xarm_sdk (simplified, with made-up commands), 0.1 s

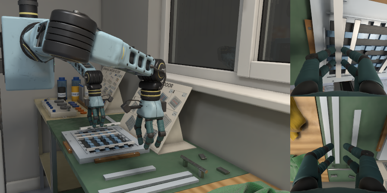R 347 -374 135, 0 0 -100, 1 100 0, 21, tips 19 -19 131, 19 19 131, -19 19 131, -19 -19 131. L 336 127 57, 2 -15 -99, 8 -99 15, 11, tips 19 13 130, 19 -14 131, -19 -14 130, -19 13 130. Base. Camera -34 -1079 421, 45 87 -18, 89 -45 3
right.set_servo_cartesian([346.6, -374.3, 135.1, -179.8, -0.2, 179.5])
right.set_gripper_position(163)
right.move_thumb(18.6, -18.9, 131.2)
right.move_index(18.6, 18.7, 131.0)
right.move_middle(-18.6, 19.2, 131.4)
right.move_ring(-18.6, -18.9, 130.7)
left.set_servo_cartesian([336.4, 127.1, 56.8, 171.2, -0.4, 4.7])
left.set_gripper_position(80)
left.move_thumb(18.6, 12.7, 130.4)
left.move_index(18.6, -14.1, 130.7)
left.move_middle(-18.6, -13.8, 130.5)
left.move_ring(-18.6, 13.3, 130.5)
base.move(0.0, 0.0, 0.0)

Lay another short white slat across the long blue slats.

right.set_servo_cartesian([346.8, -374.3, 134.8, -179.8, -0.1, 179.5])
right.set_gripper_position(164)
right.move_index(18.6, 18.9, 130.8)
right.move_middle(-18.6, 18.8, 131.1)
right.move_ring(-18.6, -18.7, 130.5)
left.set_servo_cartesian([315.1, 48.3, 57.6, 170.2, -1.0, -0.2])
left.set_gripper_position(0)
left.move_thumb(18.6, 2.9, 126.3)
left.move_index(18.6, 1.8, 124.3)
left.move_middle(-18.6, 1.1, 124.1)
left.move_ring(-18.6, -1.3, 124.3)
base.move(-0.1, 0.0, 0.0)
